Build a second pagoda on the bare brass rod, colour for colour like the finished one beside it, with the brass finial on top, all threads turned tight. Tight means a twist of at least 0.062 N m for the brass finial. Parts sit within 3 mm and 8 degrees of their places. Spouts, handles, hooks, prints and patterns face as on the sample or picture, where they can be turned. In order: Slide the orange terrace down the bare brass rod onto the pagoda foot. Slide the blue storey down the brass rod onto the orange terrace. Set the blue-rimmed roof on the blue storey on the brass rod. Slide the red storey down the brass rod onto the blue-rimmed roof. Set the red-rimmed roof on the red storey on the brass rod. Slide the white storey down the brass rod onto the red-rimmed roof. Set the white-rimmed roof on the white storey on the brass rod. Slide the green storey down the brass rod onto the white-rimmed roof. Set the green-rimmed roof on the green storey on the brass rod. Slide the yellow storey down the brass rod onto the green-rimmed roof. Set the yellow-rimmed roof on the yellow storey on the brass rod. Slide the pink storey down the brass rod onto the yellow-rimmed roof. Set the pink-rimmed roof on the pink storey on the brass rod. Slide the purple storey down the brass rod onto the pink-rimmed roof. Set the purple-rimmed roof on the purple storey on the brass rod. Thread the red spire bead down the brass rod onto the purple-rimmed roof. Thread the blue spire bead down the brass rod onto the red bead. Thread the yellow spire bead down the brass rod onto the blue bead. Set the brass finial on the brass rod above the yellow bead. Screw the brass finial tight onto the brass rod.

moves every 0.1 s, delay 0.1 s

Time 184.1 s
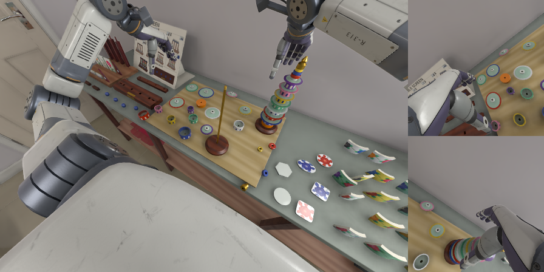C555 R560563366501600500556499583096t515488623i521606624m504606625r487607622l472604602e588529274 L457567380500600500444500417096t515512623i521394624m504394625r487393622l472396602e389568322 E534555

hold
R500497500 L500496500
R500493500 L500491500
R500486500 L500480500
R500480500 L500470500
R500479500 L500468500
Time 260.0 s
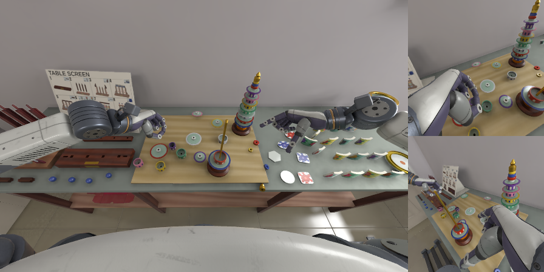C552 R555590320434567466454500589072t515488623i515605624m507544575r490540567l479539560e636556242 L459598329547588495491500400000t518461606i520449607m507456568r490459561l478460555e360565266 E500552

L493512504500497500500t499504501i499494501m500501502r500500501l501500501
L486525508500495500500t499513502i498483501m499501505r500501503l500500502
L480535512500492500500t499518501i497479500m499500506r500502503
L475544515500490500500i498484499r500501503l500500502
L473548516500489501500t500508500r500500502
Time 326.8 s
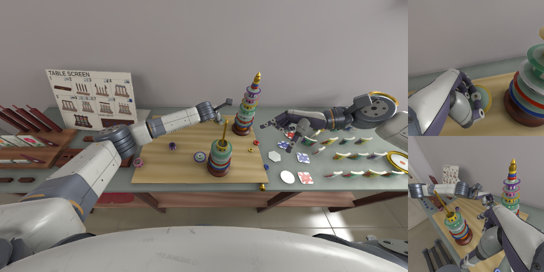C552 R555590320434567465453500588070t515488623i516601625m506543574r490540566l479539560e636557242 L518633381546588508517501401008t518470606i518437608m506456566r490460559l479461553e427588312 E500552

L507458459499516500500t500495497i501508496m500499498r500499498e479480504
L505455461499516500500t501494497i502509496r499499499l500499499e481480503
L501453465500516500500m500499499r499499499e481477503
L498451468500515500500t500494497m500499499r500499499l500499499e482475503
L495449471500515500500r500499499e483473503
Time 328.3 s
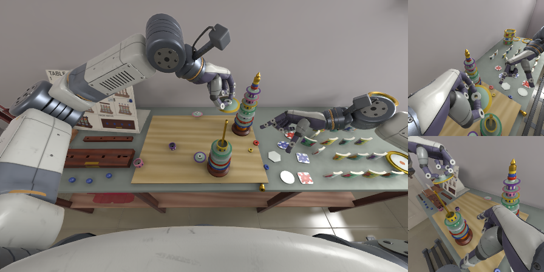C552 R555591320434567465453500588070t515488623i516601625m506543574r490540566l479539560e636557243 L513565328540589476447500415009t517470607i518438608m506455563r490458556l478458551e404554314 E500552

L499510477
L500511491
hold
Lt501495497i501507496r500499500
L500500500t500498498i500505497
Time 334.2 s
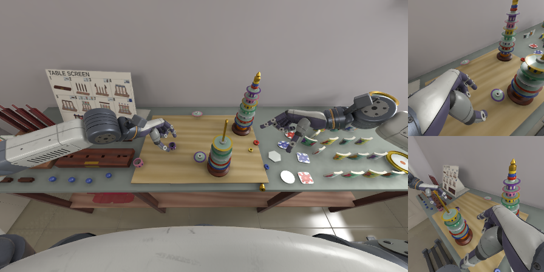C552 R555590320434567465453500589070t515488623i516601625m506543574r490540566l479539560e636557242 L461607326547588488478499402035t515488625i515420625m506457574r490460566l479461560e362567268 E500552

L446525495500486501500
L446526496500486500500
L445526496500486500500
L445527496501486501500
L447527496501486501500
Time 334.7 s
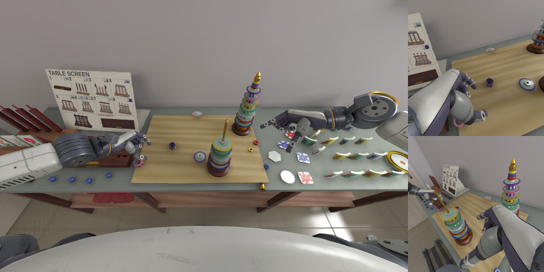C552 R555590320434567465453500589070t515488623i516601625m506543574r490540566l479539560e636557242 L434619324548588501503499400035t515488625i515419625m506457574r490460566l479461560e354556245 E500552

L459530497500489501500
L471532498500492500500
L485529499
L494522499
L499511500
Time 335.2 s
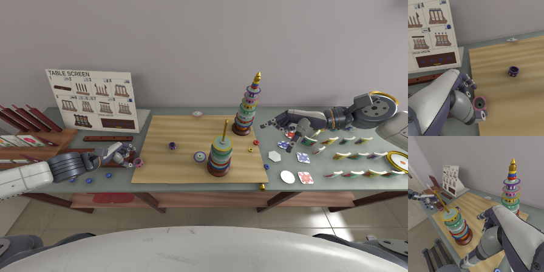C552 R555590320434567465453500588070t515488623i516601625m506543574r490540566l479539560e636557242 L418632323547588508516500401035t515488625i515419625m506457574r490460566l479461560e354551238 E500552

hold
L500501500
hold
hold
L500505500t500497500i500503500
L501510500t501493500i501508500m500500499r501500499l500500499
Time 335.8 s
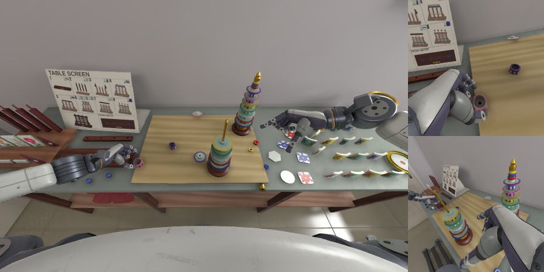C552 R555590320434567465453500588070t515488623i516601625m506543574r490540566l479539560e636557242 L418635323546588508516500401035t515488625i515419625m506457574r490460566l479461560e354553239 E500552

L501515500t500497500i500503500m500500501r501500500l501500500
L500515501t500493499i500507499m500500498r500500498l500500499
L499512501t500496500i500504500m500500501r500500501l500500501
L499508500t500496500i500504500
Lt500497500i500503500r500500501
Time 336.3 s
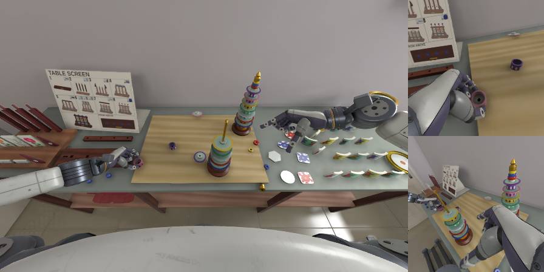C552 R555590320434567465453500588070t515488623i516601625m506543574r490540566l479539560e636557242 L418642323547588508516500401023t515480624i515427625m506457574r490460566l478461559e354556242 E500552

Lt500496500i500504500
Lt499500500i500499500
Lt500495499i500504499m500500499r500500499l500500499
Lt500489498i501510498m500500497r500500497l501500497
Lt501486497i501514497
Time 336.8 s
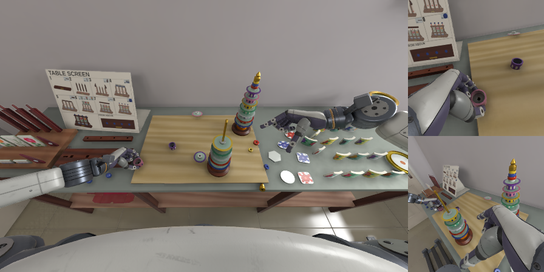C552 R555590320434567465453500588070t515488623i516601625m506543574r490540566l479539560e636557243 L418642323546588508516500401021t515478624i515428625m506457574r490460566l478461560e354556242 E500552

Lm500500497r500500497l501499497
L501497500t502486497i502514497m500500497r500500497l501500497
L501490500t501486497m500500497r500500497l501500498
L501480500m500500497r500500497l500500498
L501469500m500500497r500500497l500500498
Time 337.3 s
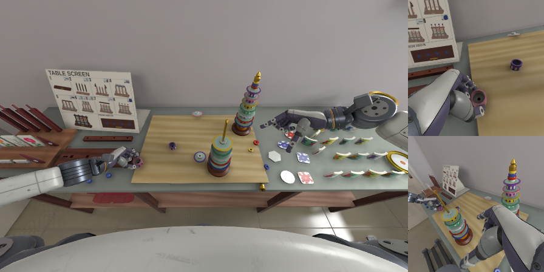C552 R555590320434567465453500588070t515488623i516601625m506543574r490540566l479539560e636557242 L418641323547588508517500401019t515477624i515429625m506457569r490460561l479461555e354555241 E500552

L503463500500501500500
L507460500500503500500m500500497r500499498l500499498
L513458500500506500500
L521454500500510500500
L527452500500512500500t502486497i501513497m500499498r499499499l500499499
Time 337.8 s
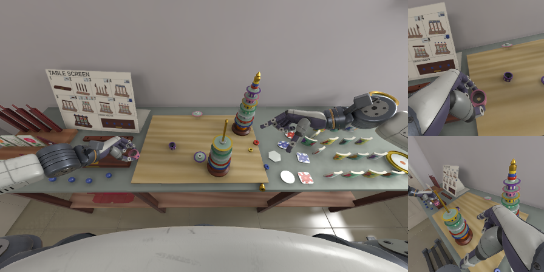C552 R555590320434567465453500588070t515488623i516601625m506543574r490540566l479539560e636557243 L422621323546588506511500401019t515477624i516429625m506456564r491459557l479460552e354548236 E500552

L533451500500514500500
L536452500500516499500
L539454500500516499500r500499499l500499499
L541456500499516499500
L544458500499516500500e504520544
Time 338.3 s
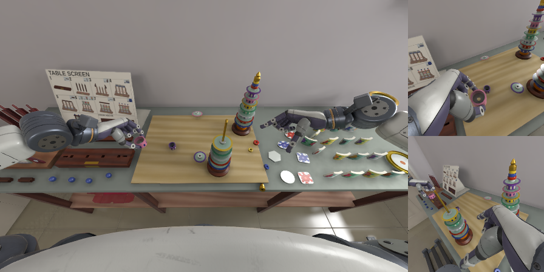C552 R555590320434567465453500588070t515488623i516601625m506543574r490540566l479539560e636557243 L439598322546588494487500401020t515477624i515429625m506455563r490458556l478458551e354551240 E500552

L545461500500516500500
L547464501500515500500
L550466500500515499500
L551468500500515499500
L551469500500515500500
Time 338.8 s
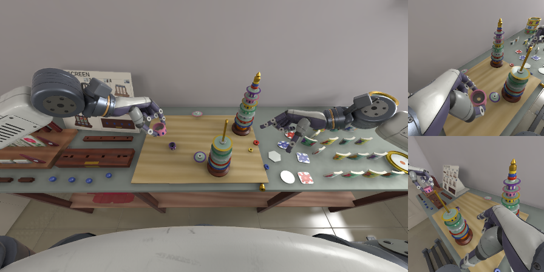C552 R555590320434567465453500588070t515488623i516601625m506543574r490540566l479539560e636557243 L462579322543588482461500408020t516477624i515429625m506455563r490458556l478458551e360560266 E500552

L552468501500515500500
L552468501500515500500
L552468500500515499500
L553472499500514499500e548486548
L556478499500511500500e549484543
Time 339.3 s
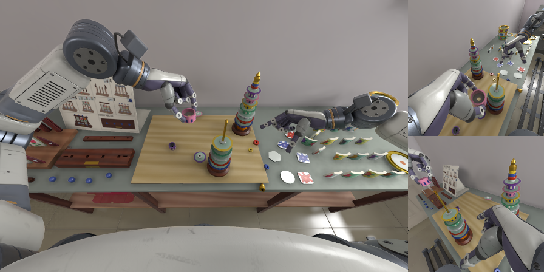C552 R555590320434567465453500588070t515488623i516601625m506543574r490540566l479539560e636557242 L487564321537588471439500421020t516477624i515429625m506455563r490458556l478458551e379559296 E500552

L556487499500507500500
L553496499
L540505499
L523511499
L508510500
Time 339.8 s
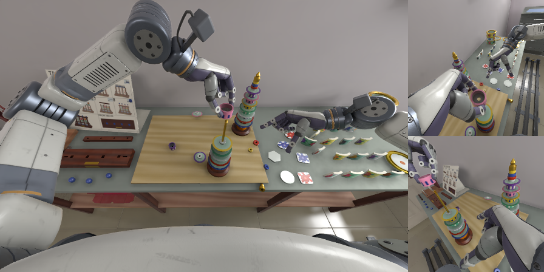C552 R555590320434567465453500588070t515488623i516601625m506543574r490540566l479539560e636557242 L511561320534588468432499427020t516477624i515429625m506455563r490458556l478458551e401554313 E500552

L501506499
L500502500
hold
hold
L498503500
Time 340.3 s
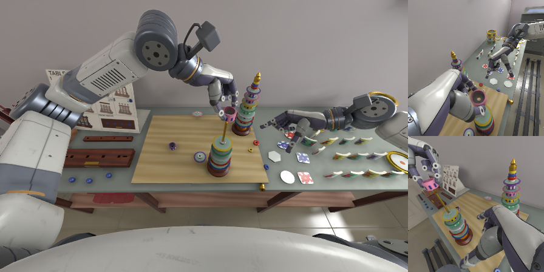C552 R555590320434567465453500588070t515488623i516601625m506543574r490540566l479539560e636557243 L512563320535588468432500426020t516477624i515429625m506455563r490458556l478458551e403556313 E500552

L497507500
L497511500
L499514500
L500516500
L500520500
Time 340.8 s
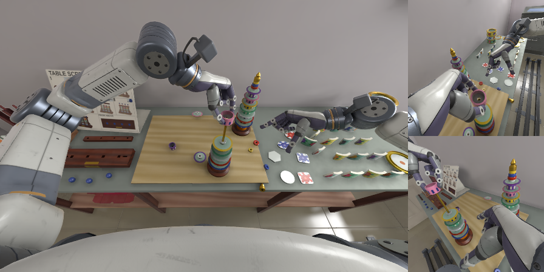C552 R555590320434567465453500588070t515488623i516601625m506543574r490540566l479539560e636557243 L511568320535588468432500426020t516477624i515429625m506455563r490458556l478458551e401558312 E500552

L500527500
L500536500t500486497m500499500r500499500
L500543500e494521493
L500544500
L500536500
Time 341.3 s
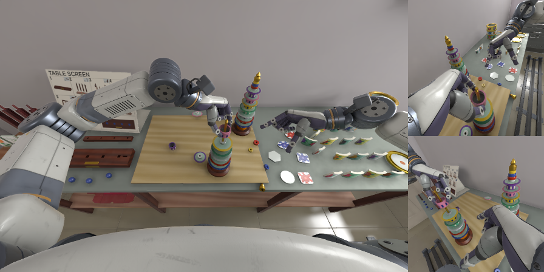C552 R555590320434567465453500589070t515488623i516601625m506543574r490540566l479539560e636557242 L511584320535588468432500426020t515477624i515429625m506455563r490457556l478458551e399566310 E500552

L500525500
L500515500
L500507500
L500503500
hold
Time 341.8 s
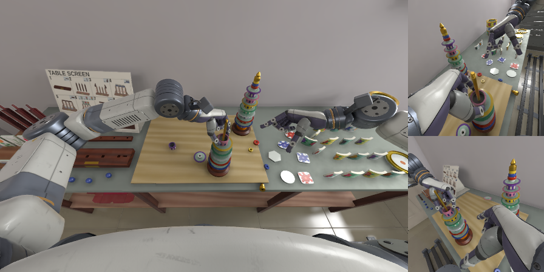C552 R555590320434567465453500588070t515488623i516601625m506543574r490540566l479539560e636557243 L511593320535588468432500426020t515477624i515429625m506455563r490457556l478458551e398573308 E500552

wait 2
Lt502487497i502511498
Lt501497501i501499502m500501502
Lt501511502i500486502m500501505r500501502l500501501
Lt500524501i499471499m500502507r500503504l500500503
Lt500530499i500470497m500501509r500501506l501502507
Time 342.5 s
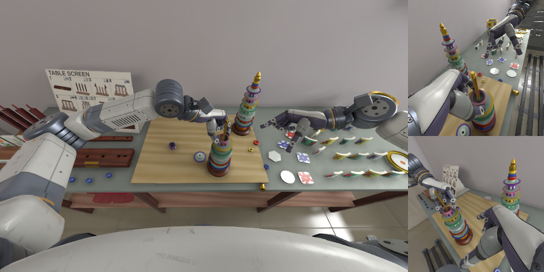C552 R555590320434567465453500588070t515488623i516601625m506543574r490540566l479539560e636557243 L511593320535588468432500426021t515477625i516427626m506455564r490457556l478458551e398573308 E500552

Lt500522498m500500506r500501504l501501505
Lt500514497m500500504l500501503
Lr500500502l500500502
Lr500500502
Lr500500502
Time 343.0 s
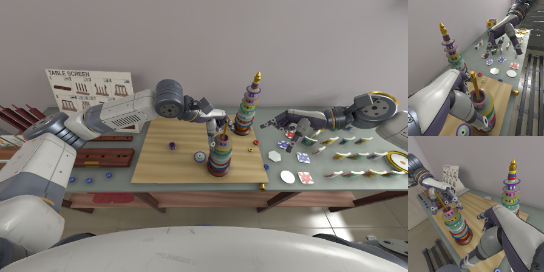C552 R555590320434567465453500588070t515488623i516601625m506543574r490540566l479539560e636557243 L511593320535588468432500426070t515511623i515395624m506457574r490459562l478460557e398573308 E500552

L499499501t500489501i500512501r500501503l501501502
L495497505t500484500i500517498
L489494511t500485498i500515495
L480492522500499500500t500489493i501515483
L474493532499496501500t501488485i501512485
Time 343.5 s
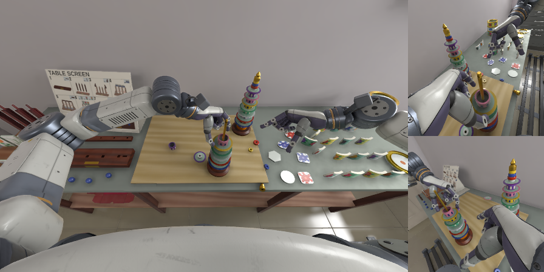C552 R555590320434567465453500588070t515488623i516601625m506543574r490540566l479539560e636557243 L509592323535588468432500426045t515495622i515414620m506457574r490460566l479461560e396572307 E500552

L475503541498490501500t501490486i501509491
L481514546497485502500t501490490i500503498
L486523549497481503500t500496496i500502500
L489526549497480503500t500497499
L490527548497480503500t499498499i500503499m500500499r500500499l500500499e508504504
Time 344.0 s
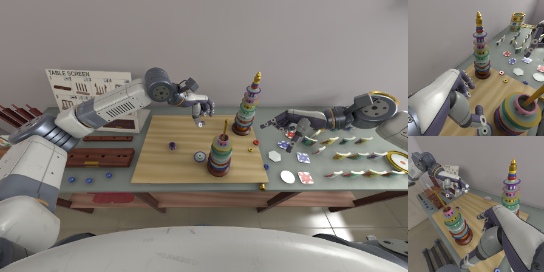C552 R555590320434567465453500588070t515488623i516601625m506543574r490540566l479539560e636557242 L499596345538588472450495414025t517481607i516426608m506457574r490460566l479461560e393572305 E500552

L490526548497480502500t500496499i501505498m500500497r500500498l500500498e511503506
L490525548497479503500t500499500i500499500m500499500r500499500l500500499
L490526547497479503500m500500501r500500501l500500501
L490526547497480503500i499497501l500500501
L490527547497480503500t500501500
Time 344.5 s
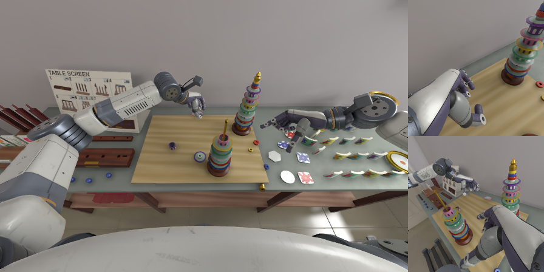C552 R555590320434567465453500588070t515488623i516601625m506543574r490540566l479539560e636557242 L494609369543588481482488402023t516479606i517426608m506457574r490460566l479461559e399574308 E500552

L491526548497480503500
L491526548497479503500e529502512
L491526548497479502500e532501512
L491525548497480502500e536500512
L491526547497480503500
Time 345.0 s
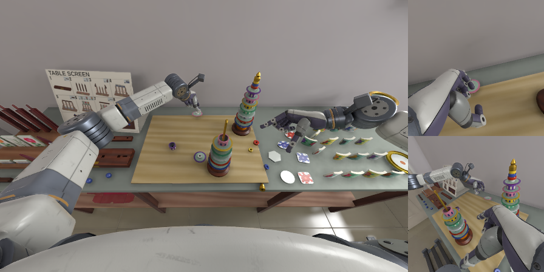C552 R555590320434567465453500588070t515488623i516601625m506543574r490540566l479539560e636557242 L490621390544589489513482403023t516480606i516426608m506457574r490460566l479461560e412576313 E500552

L491527545497481503500
L494530535498485502500
L496532524499490502500
L498528512500494501500
L499520505
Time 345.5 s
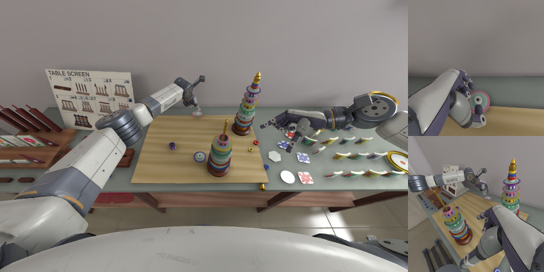C552 R555590320434567465453500588070t515488623i516601625m506543574r490540566l479539560e636557242 L486635409543590496540478411023t516480606i516426608m506457574r490460566l479461560e433577317 E500552

L500510501
hold
hold
L500501499t500499500i500501500
L500505499t500498500i500502500
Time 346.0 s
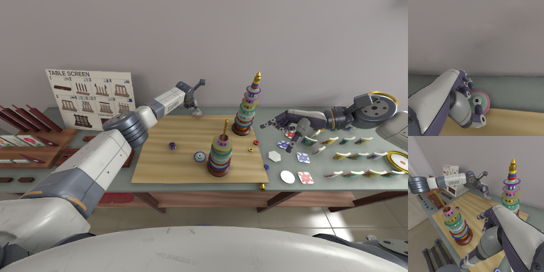C552 R555590320434567465453500588070t515488623i516601625m506543574r490540566l479539560e636557243 L486641411542591498542478412023t516480606i516426608m506457574r490460566l479461560e437579317 E500552

L500510498t501495499i501504499m500500498r500499498l500500498
L500513497t500499500i500501500m500499500r500499500l501500500
L500514497500500501500t500497499i500503499m500500498r500500498l500500499
L500512497t500498500i500504500m500500501r500500501l500500501
L500508498t501497500
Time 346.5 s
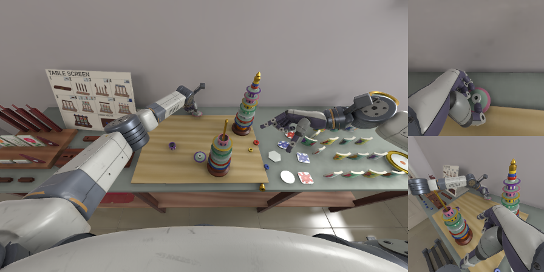C552 R555590320434567465453500588070t515488623i516601625m506543574r490540566l479539560e636557242 L486646410542591498542478412017t517476606i517430607m506456573r490460565l479461559e438581316 E500552

Lt501497501i501504501
L500501500i500504501
Lt500497500i500505500
Lt500501500i501505500
Lt499503500i500503500
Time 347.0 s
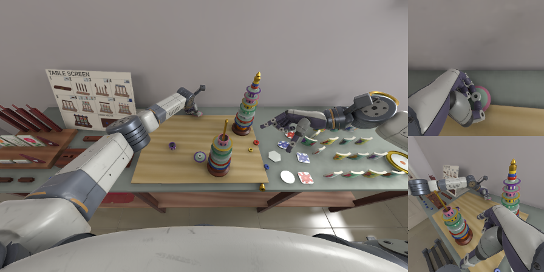C552 R555590320434567465453500588070t515488623i516601625m506543574r490540566l479539560e636557243 L486647409542591498542478412010t517472606i518436608m506457574r490459566l479461560e438582316 E500552

Lt500499499i500502498r500500499
Lt500494498i500504497m500500497r500500497l500500498
Lt501491497i501505497l501500497
Lt501493498m500500497r500500497
L500496501t501493498i501508497m500500497r500500497l501499497
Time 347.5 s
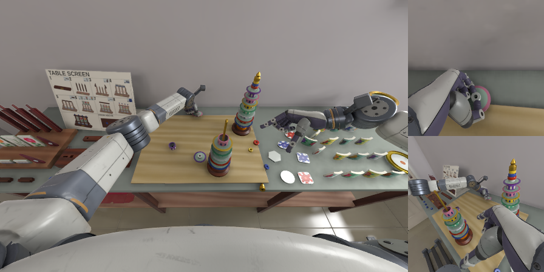C552 R555590320434567465453500588070t515488623i516601625m506543574r490540566l479539560e636557242 L486647409542591497542478412008t517471606i518438607m506456571r490459563l479461557e438582316 E500552

L500490502m500500497
L502480503500502499500m500500497r500500497l500500498
L504469502501504499500m500500497l500500498e490486506
L508458499501508499500m500500497r499500497l500500498
L512450493502513499500
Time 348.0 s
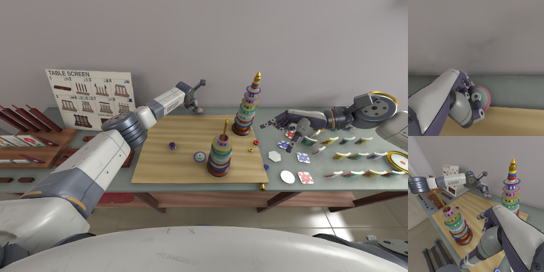C552 R555590320434567465453500588070t515488623i516601625m506543574r490540566l479539560e636557242 L487639410542591497539479410008t518470607i518438608m507456567r491460559l479460554e436579317 E500552

L516446488503516498500m500500497r500499498l500499498
L518445486503518497500
L518446483503519497500e482482502
L517448479503519497500t501493496m500499499r499499499l500499499
L516450472503519497500
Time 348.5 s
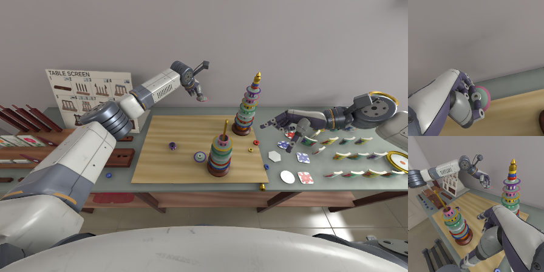C552 R555590320434567465453500588070t515488623i516601625m506543574r490540566l479539560e636557242 L495613403543589489511483402008t518470607i518438608m507456563r490459557l479459551e427572318 E500552

L515454466503519497500
L513460461503519498500
L512463456503519498500
L511467452502519498500e477494494
L510469451502518497500e480494495
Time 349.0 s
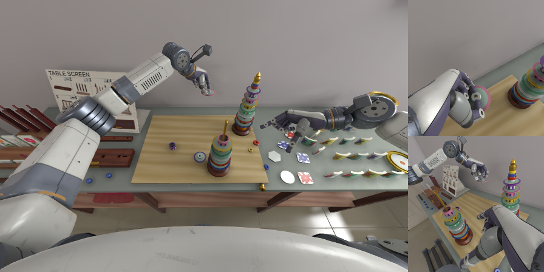C552 R555590320434567465453500588070t515488623i516601625m506543574r490540566l479539560e636557242 L502592384542589481479489403008t518470607i518438608m507455563r490458556l478458551e416567317 E500552

L510470450502518497500e482494495
L510470450502518497500
L510470450502518498500
L511470450502518498500
L511470450503518497500
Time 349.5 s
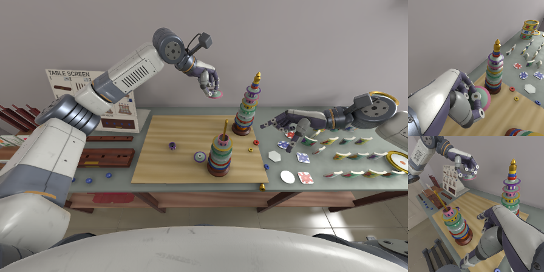C552 R555590320434567465453500588070t515488623i516601625m506543574r490540566l479539560e636557242 L506578362538588473453494412008t518470607i518438608m507455563r490458556l478458551e408564315 E500552

L511471450503518497500
L510474448502516498500
L510480446501512498500e498492500
L510489445500508499500
L508497449
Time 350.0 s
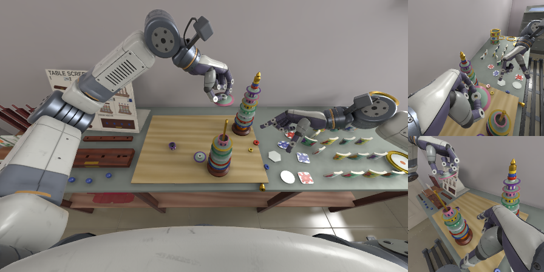C552 R555590320434567465453500588070t515488623i516601625m506543574r490540566l479539560e636557242 L511564333534588468430500428008t518470607i518438608m507455563r490458556l478458551e406561314 E500552

L506505460
L503511477
L502511491
hold
hold
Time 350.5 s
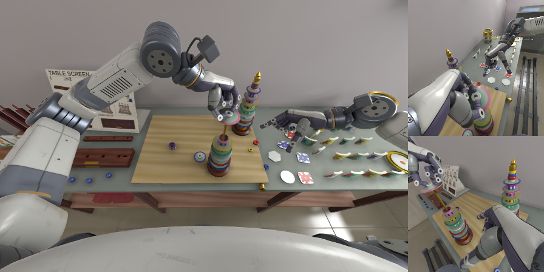C552 R555590320434567465453500588070t515488623i516601625m506543574r490540566l479539560e636557243 L513567320533588467429500430008t518470607i518438608m507455563r490458556l478458551e405562314 E500552

L500500500
hold
L500501500
L499504500
L498508500
L498512500
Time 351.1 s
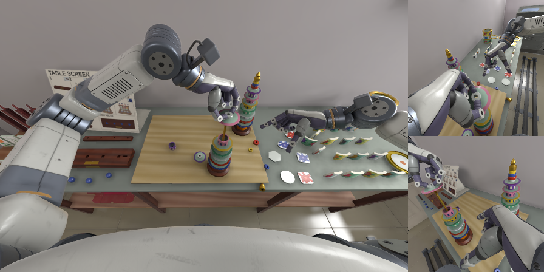C552 R555590320434567465453500588070t515488623i516601625m506543574r490540566l479539560e636557242 L513568319533588466429500430008t518470607i518438608m507455563r490458556l478458551e405562313 E500552

L499515500
L499519500
L499524500
L500533500
L500539500
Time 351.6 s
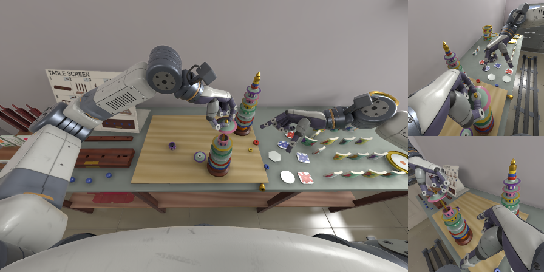C552 R555590320434567465453500588070t515488623i516601625m506543574r490540566l479539560e636557242 L512578319533588466429500430008t518470607i518438608m507455563r490458556l478458551e403568312 E500552

L500536500
L500527500t500495498i501507497r500499500
L500516500t500498499i500502499
L500508500t500501500i500499500r500501500
Lt500504500i500497500r500501500
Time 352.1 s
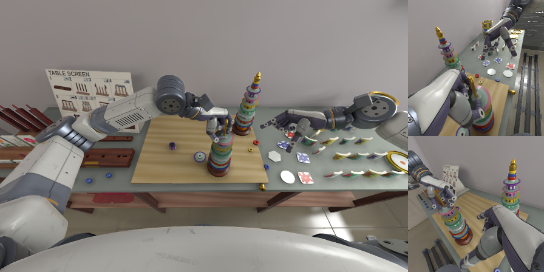C552 R555590320434567465453500588070t515488623i516601625m506543574r490540566l479539560e636557242 L512591319533588466429500430008t518470607i518437608m507455563r490458556l478458551e401576308 E500552

Lt500506500i500495500
Lt499509500i499491499m500501505r500500503l500501504
L500499501t499505500i499493499m500502507r500501504l500501503
L498494502t499502500i499497500m500501509r500501507l501502506
L497489503l500501503e497490502
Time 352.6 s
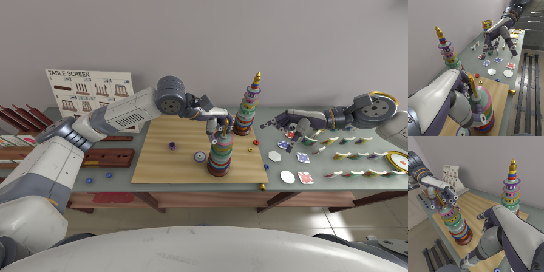C552 R555590320434567465453500588070t515488623i516601625m506543574r490540566l479539560e636557242 L512591320533588466429500430021t517479607i517428608m507457568r490459560l478459554e401577308 E500552

L495485504m500499504r500500504l500500503
L496485504r500500502l500500502
L497490503r500500502
hold
Lm500500501l501500501
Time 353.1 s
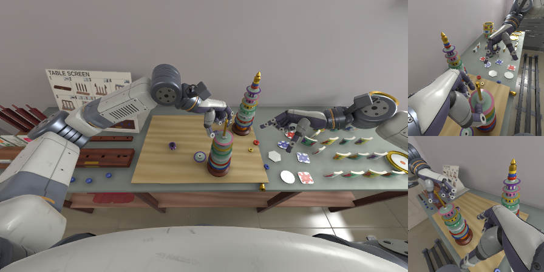C552 R555590320434567465453500588070t515488623i516601625m506543574r490540566l479539560e636557243 L511585321533588466429500430021t517478607i517428608m507456574r490460565l478460558e400572309 E500552

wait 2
Lt500500501i500499502
Lt501505508i499492510
Lt502516516i498480516
Lt500527515i499474512
Lt499527507i500480505
Li501489500
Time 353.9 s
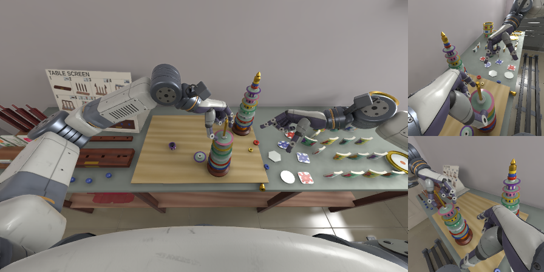C552 R555590320434567465453500588070t515488623i516601625m506543574r490540566l479539560e636557242 L511586321533588466429500430048t518495623i514407624m507456574r490460566l479460559e400572309 E500552

Lt498508499i501495499
hold
hold
hold
L496498504t499488502i499512501
L490495510t499483502
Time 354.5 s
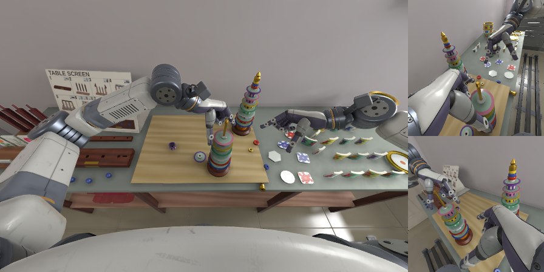C552 R555590320434567465453500588070t515488623i516601625m506543574r490540566l479539560e636557242 L511586321533588466429500430070t515512623i516397625m507456574r490460566l479460559e400572309 E500552

L480489520t500486501i500512500
L471486528500499500500t500491499i500510499
L462489532500497500500t500491500i500511500
L456497531500493500500t500498500i500502500
L452512524500487500500t500493500i500506500m500500499r500500499l500500499
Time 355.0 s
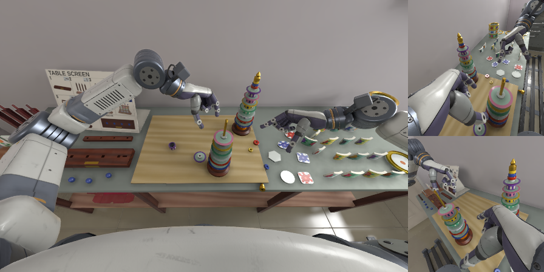C552 R555590320434567465453500588070t515488623i516601625m506543574r490540566l479539560e636557242 L500581331533588467430500429041t515492624i515417625m507456574r490460566l479460559e393570306 E500552

L451525517500483500500t500497500i500503500m499500500r500500501l500501500
L454534511500481500500r500500501
L457538510500480500500i500502500l500500501
L461543509500479500500t501494499i501507499m500500499r500500499l500500499
L464546508500479501500t500498500i500499500m501500500l501500500
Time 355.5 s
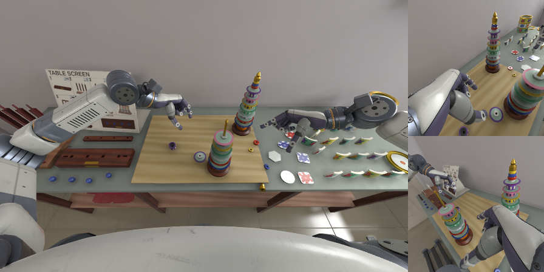C552 R555590320434567465453500589070t515488623i516601625m506543574r490540566l479539560e636557243 L478593341542588477452500412034t515488625i515421625m506456574r490460567l479461559e377574290 E500552

L467548507500480501500i500498500e482508469
L468549506500480500500l500500501e485507471
L470550506501481500500i500499500
L473549506500482500500
L480546505500486500500
